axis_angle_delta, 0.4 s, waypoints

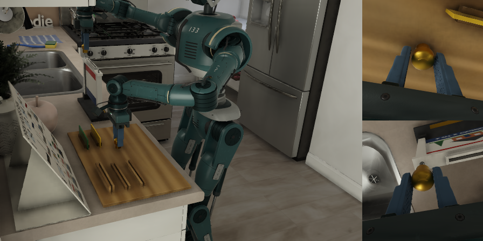R 469 -286 261, 1 0 -100, 1 100 0, 29. L 481 219 38, -1 -1 -100, -1 -100 1, 33. Base. Camera 880 1464 696, -42 -81 -40, -90 44 6

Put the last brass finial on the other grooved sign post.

right position: 0.0 0.0 0.1; gripper: 2.4
left position: -0.1 0.0 0.8; rotation: -0.53 -0.72 0.44 0.1; gripper: 2.5
